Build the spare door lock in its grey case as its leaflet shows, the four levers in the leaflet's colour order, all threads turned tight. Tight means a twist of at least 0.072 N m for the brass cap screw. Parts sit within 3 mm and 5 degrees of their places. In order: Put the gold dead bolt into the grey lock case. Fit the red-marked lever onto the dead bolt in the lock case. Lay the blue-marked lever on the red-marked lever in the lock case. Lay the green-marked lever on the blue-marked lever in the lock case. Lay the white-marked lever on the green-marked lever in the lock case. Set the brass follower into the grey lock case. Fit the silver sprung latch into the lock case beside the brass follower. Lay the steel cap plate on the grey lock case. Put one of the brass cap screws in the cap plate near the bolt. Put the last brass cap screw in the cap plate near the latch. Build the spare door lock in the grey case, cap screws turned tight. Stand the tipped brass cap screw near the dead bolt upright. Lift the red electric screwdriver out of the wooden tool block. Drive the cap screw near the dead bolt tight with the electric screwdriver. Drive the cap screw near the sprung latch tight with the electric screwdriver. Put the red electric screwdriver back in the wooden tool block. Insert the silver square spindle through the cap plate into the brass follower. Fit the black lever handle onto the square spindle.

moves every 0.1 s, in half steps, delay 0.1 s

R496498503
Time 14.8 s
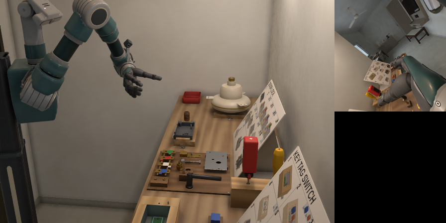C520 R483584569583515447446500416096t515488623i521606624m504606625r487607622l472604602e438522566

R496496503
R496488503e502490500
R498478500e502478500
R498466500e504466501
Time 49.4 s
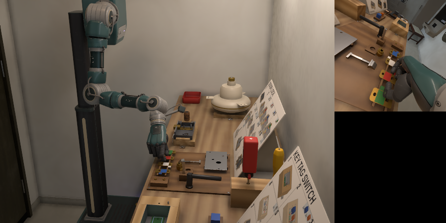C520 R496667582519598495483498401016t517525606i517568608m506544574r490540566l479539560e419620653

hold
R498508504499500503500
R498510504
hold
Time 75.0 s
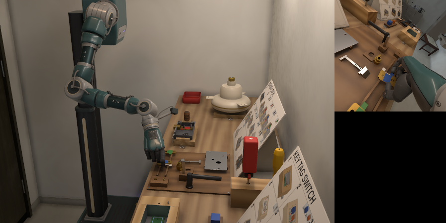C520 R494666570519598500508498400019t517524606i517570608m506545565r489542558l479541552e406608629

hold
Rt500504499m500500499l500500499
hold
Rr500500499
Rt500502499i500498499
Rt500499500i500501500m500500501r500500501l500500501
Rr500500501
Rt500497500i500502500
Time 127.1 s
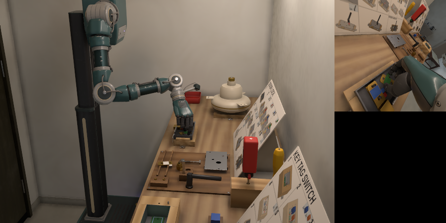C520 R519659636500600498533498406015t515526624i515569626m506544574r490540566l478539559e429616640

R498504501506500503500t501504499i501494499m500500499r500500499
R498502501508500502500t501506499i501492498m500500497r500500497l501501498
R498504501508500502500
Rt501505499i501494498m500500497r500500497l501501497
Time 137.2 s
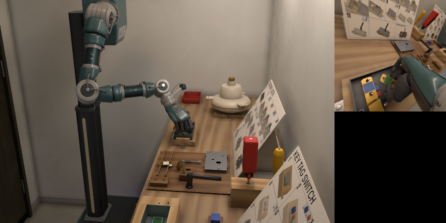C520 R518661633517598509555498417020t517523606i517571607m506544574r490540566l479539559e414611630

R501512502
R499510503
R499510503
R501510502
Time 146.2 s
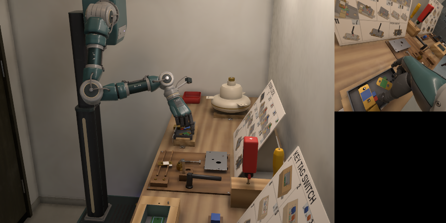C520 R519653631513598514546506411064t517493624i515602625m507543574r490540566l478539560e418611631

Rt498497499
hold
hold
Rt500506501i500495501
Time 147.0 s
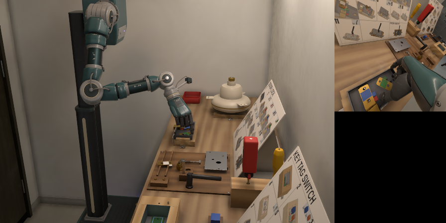C520 R519653631513598514545506411051t515501624i515592626m507543574r490540566l478539560e418611631

Rt500514500i500489500
Rt500514500i500487500
Rt500511500i500487500
Rt500509500i500488500
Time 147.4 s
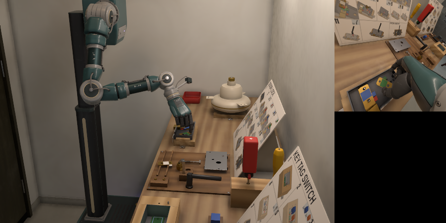C520 R519653631513598514545506411029t515517624i515579625m507543574r490540566l478539560e418611631

Rt500501500i500496500
Rt501512497i502487497m500500498r500501498l500500498
Rt500501500i500498500m500500501r500501500l501500500
Rt500504499i500494499m499500500
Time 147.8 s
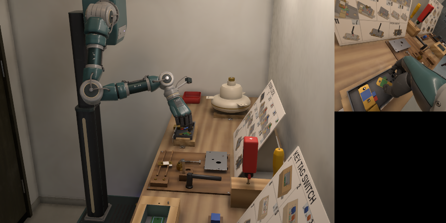C520 R519653631513598514545506411015t516526623i516567624m507543573r490540565l478539559e418611631

Rt501513497i501487497m500500498r500500499l500500499
Rt500501500i500499500m500500501r500500501l500500501
Rt499496501i499505501
Rl500500501
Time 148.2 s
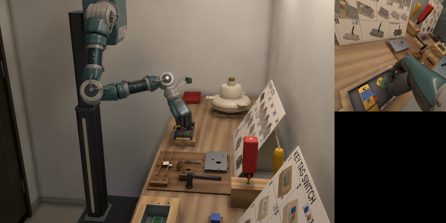C520 R519653631513598514545506411005t516532622i516561624m506543573r490541565l479539559e418611631

hold
hold
R498504504
R498510504
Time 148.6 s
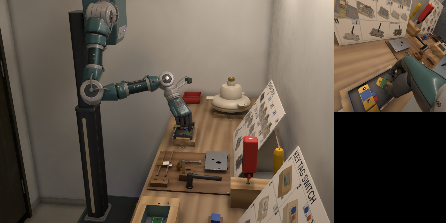C520 R519653631513598514546506411016t515524624i515568625m506543575r490541566l478539560e418611631

R497514502
R498512501
R498510501
R499510503
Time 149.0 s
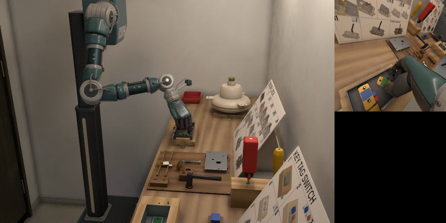C520 R518656631513598514545506411017t515524624i515568625m506543575r490541566l478539560e418612631

R499508503
R499506503
R498502501
hold
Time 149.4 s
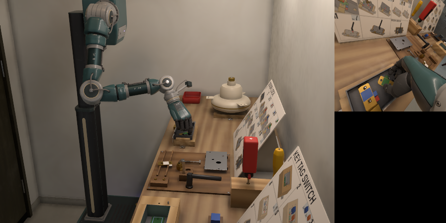C520 R519658631513598514545506411017t515524624i515568625m506543575r490541566l478539560e418612632

hold
hold
R498502504497492499500
R498506504497486499500
R498506504497490499500
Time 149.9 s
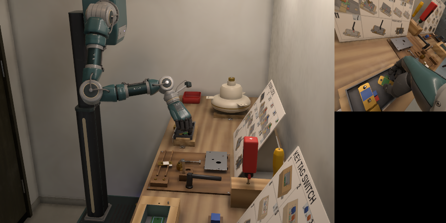C520 R519658631513598513548505413017t515524624i515568625m506543575r490541566l478539560e417612631

R498506504
R498504504
R498504504
Re499496491
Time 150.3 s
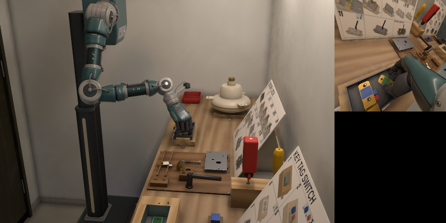C520 R518659631513598513551505414017t515524624i515569625m506543575r490541566l478539560e417611631

hold
Ri500501501
hold
hold
Rt501504500i500496500
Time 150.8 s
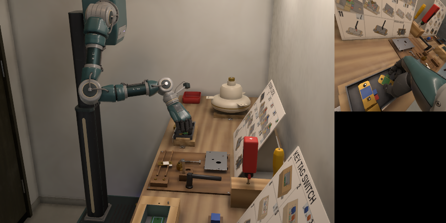C520 R518659631513598512551504414017t515524624i515569626m506543575r490541566l478539560e417611630

Rt500504500i500495500
Ri500494500
Rt500501501i500494500
Rt500499500i500493500
Rt500501500i500496499
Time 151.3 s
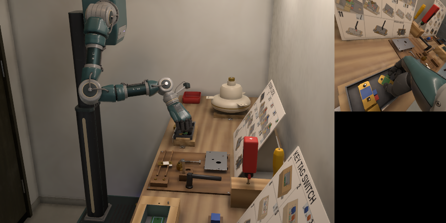C520 R518659631513598512551504414013t515527624i515565626m506543575r490541566l478539560e417611630

Rt501505499i501494498m500500498r500500498l501500498
Rm500500497r500500497l501500497
hold
Rm500500497r500500497l500500497
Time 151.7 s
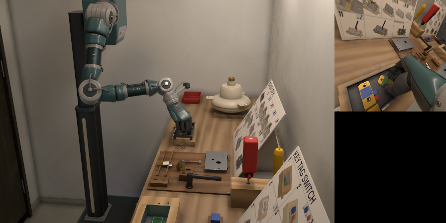C520 R518659631513598513551504414010t515526625i516560625m507543573r490541565l479539558e417611630

Rm500500497r500500497
Rm500500497l500501498
hold
Rm500501498r500501499l500501499
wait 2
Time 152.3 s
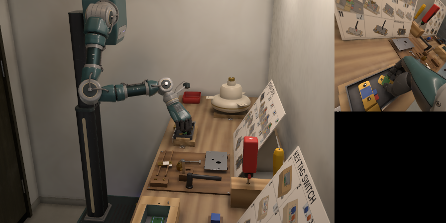C520 R518659631513598513551504414011t515527625i516560625m507544568r490541561l479540555e417611630

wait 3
R498500501
R498498501
hold
R499496503
R499494503
R499492503t500504499i500498499
hold
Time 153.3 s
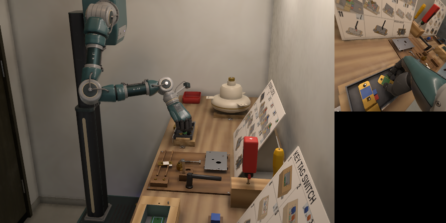C520 R518659631513598513551505414011t515527625i516561625m507544568r490541560l478540554e417611630

R498494504
hold
hold
hold
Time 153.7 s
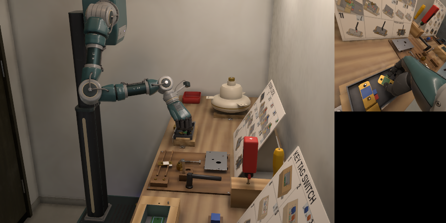C520 R518658631513598513551505414011t515527624i515561625m507544568r490541560l478540554e417611629

R498494501
R498490501
R499486503
R499484505500502500500
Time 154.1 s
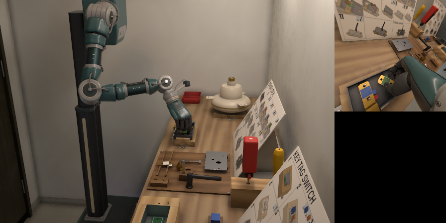C520 R518657631513598513551505414010t515527624i515561625m507544568r490541560l478540554e417610629

R500482507499506498500
R500482512501512497500
R498484517500518496500
R499484519500520496500
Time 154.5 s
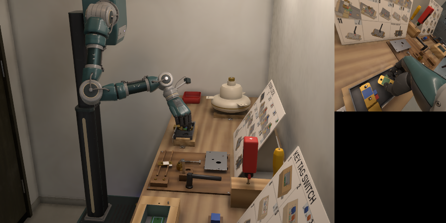C520 R518653633514598512546505411010t515527624i515561625m507544568r490541560l478540554e418611630

R498490513
hold
R498500501500502500500
hold
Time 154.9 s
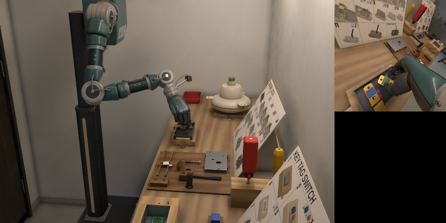C520 R519652634517598511539504408010t515527624i515561625m507544568r490541560l478540554e419613634

hold
R499494510501506497500
R497492515500516493500
R497492523501524490500
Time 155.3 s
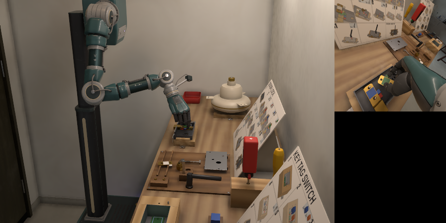C520 R519652635518598511536504407010t515527624i515561625m507544568r490541560l478540554e419614635

R494494526503530489500
R496496530502532487500e505518545
R496498530502534487500e505516545
R497498527502532487500
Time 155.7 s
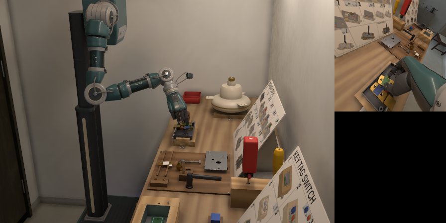C520 R519651640528596507516503401010t515527624i515561625m507544568r490541560l478540554e419617644

R499500526503530489500
R497502523501526490500
R498502520502522492500
R497502515501516495500e506504515
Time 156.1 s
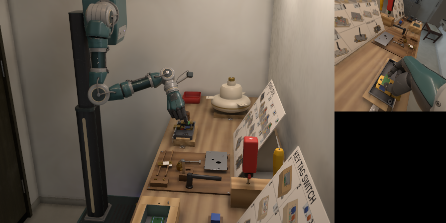C520 R519651644536593502496504400010t515527624i515561625m507544568r490541560l478540554e421620653

R499502510500510496500e506500499
Re503498494
R498500504500502500500
hold
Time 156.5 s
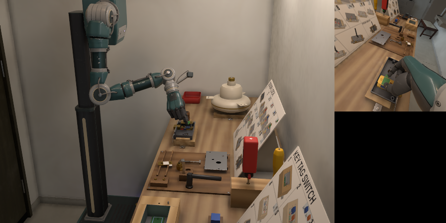C520 R519651646539592500490504401010t515527624i515561625m507544568r490541560l478540554e422621655

hold
hold
R499502503499498498500
R499504503496498498500
